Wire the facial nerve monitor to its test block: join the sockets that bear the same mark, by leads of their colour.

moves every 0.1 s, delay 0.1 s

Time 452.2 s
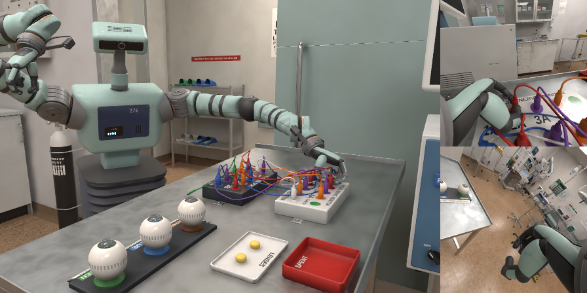C513 R386518456500600500479500402010t514523590i515556592m505536562e319490497 L573578465480575437406503534001t518469590i515450592m505462552e528538567

L498508501
hold
hold
L498509501
L498510501
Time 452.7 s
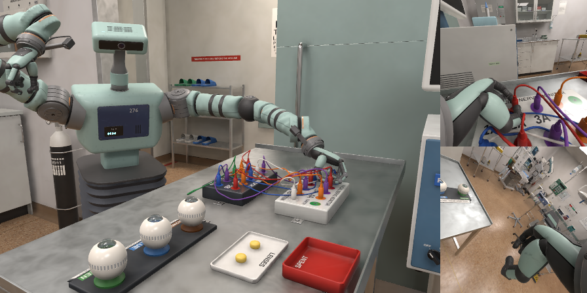C513 R386519456500600500479500402010t514523590i515556592m505536562e319490497 L573579465480575437406503534001t518469590i516450592m505462552e528539567

L498510501
L498508500
hold
hold
hold
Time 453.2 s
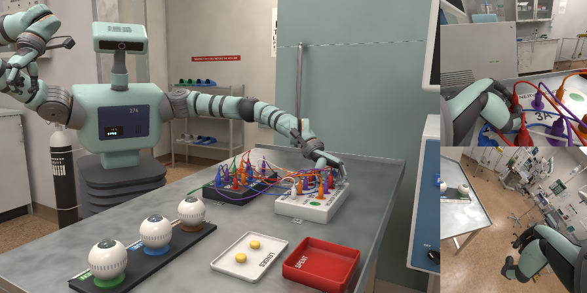C513 R386518456500600500479500402010t514523590i515556592m505536562e319490497 L573580465480575437406503534000t518469590i515450592m505462552e528539567

L498503501
L498502501t500479485i504521485m500500501
Lt498490494i502510494m500501505
Lt497502500i500499499m500501509
Lt497506501i499496500
